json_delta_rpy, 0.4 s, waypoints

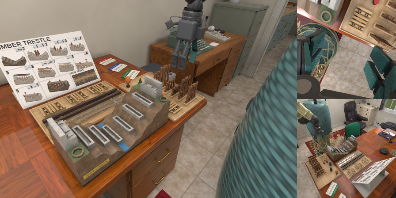R 509 -134 277, 0 1 -100, 31 -95 -1, 79. Base. Camera 111 330 525, 64 -50 -58, -59 -81 4

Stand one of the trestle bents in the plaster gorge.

{"arm": {"position": {"x": 76.8, "y": -38.9, "z": -25.6}, "rotation": {"roll": -0.5, "pitch": -0.2, "yaw": 26.9}, "grip": 0.49}, "base": {"forward": 0.1, "left": 0.0, "turn_left": 0.0}}
